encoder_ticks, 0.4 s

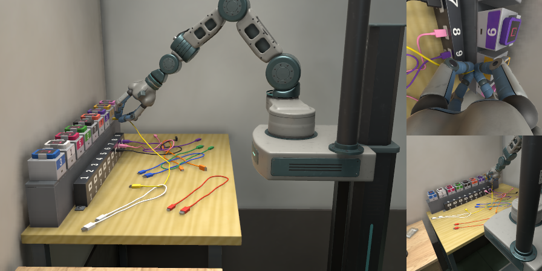R joints 88 -77 31 107 -8 -3 37, 632 -221 133, 71 1 -71, 51 -70 50, 4, tips 0 -13 156, 11 0 155, 0 10 155, -13 0 156. Torso joints 590. Base. Camera 268 1257 479, 4 -96 -27, -100 -4 0
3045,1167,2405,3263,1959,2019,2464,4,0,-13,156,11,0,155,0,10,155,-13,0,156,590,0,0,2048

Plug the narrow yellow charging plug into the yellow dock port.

3045,1168,2405,3262,1958,2019,2464,27,0,-23,158,22,0,157,0,22,157,-24,0,157,590,0,0,2048
